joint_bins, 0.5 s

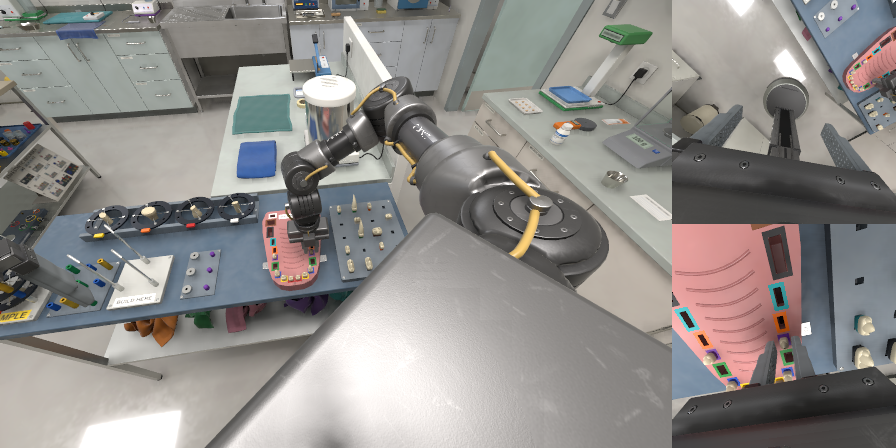R joints 81 43 -114 106 -62 -14 9, 450 -311 58, 0 0 -100, -62 -79 0, 22. L joints 138 20 -100 125 -67 40 -160, 371 112 463, 0 0 -100, 0 -100 0, 110. Torso joints 911. Base. Head -47 52. Camera 103 -55 716, 43 -45 -78, -73 -69 0

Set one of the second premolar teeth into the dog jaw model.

136 183 126 167 123 122 108 57 128 128 128 128 128 128 127 255 128 128 128 128 128 128
